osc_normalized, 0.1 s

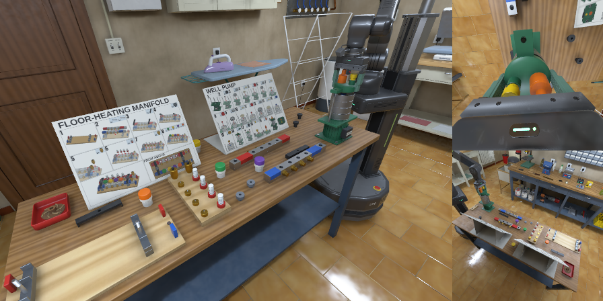R 442 282 1024, 0 0 -100, 38 -92 0, 90. Base. Camera 1131 1086 1297, -16 -84 -52, -98 21 -4

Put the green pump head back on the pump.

[0.001, 0.001, -0.014, 0.000, 0.000, 0.000, -0.45, 0.000, 0.000, 0.000]
